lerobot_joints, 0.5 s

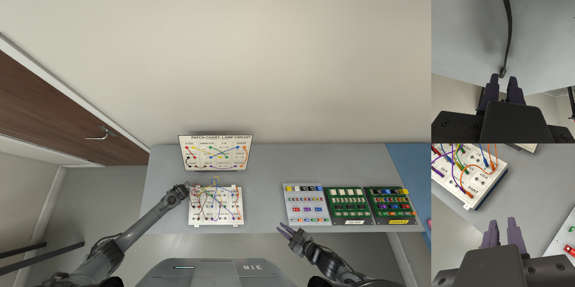R joints -50 80 -50 115 32 5 27, 84 -324 205, 45 46 -77, 71 -70 0, 17. L joints -6 25 -45 80 -3 -91 -19, 203 295 48, -23 55 -81, -92 -38 0, 17. Torso joints 728. Base. Head 0 69. Camera 216 0 1015, 36 0 -93, 0 -100 0
{"right_j1.pos": -50.5, "right_j2.pos": 79.9, "right_j3.pos": -49.6, "right_j4.pos": 114.8, "right_j5.pos": 31.9, "right_j6.pos": 4.6, "right_j7.pos": 26.9, "right_grip.pos": 18, "left_j1.pos": -6.0, "left_j2.pos": 25.1, "left_j3.pos": -45.3, "left_j4.pos": 79.8, "left_j5.pos": -3.1, "left_j6.pos": -91.3, "left_j7.pos": -19.0, "left_grip.pos": 18, "t1.pos": 727.9, "forward.pos": 0.0, "left.pos": 0.0, "turn_left.pos": 0.0, "pan.pos": -0.1, "tilt.pos": 68.8}

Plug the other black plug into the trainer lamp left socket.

{"right_j1.pos": -50.5, "right_j2.pos": 79.9, "right_j3.pos": -49.6, "right_j4.pos": 114.8, "right_j5.pos": 31.9, "right_j6.pos": 4.6, "right_j7.pos": 26.9, "right_grip.pos": 18, "left_j1.pos": 0.3, "left_j2.pos": 22.5, "left_j3.pos": -53.5, "left_j4.pos": 66.6, "left_j5.pos": -2.2, "left_j6.pos": -95.0, "left_j7.pos": -15.9, "left_grip.pos": 18, "t1.pos": 727.9, "forward.pos": 0.0, "left.pos": 0.0, "turn_left.pos": 0.0, "pan.pos": -0.1, "tilt.pos": 68.8}
